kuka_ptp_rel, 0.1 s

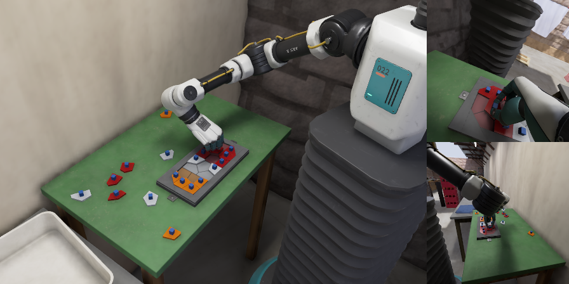R joints -7 56 97 92 -108 -88, 224 -416 905, -30 -6 -95, -26 96 2, 2, tips 15 34 125, 16 57 126, 7 44 66, -10 41 59, -21 41 54. Torso joints 448. Base. Camera 825 344 1726, -47 -61 -64, -81 59 3

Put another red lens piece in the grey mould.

PTP_REL {A1 0.17, A2 -0.50, A3 -0.09, A4 -0.68, A5 -0.33, A6 0.01}
GRIP(0.0)
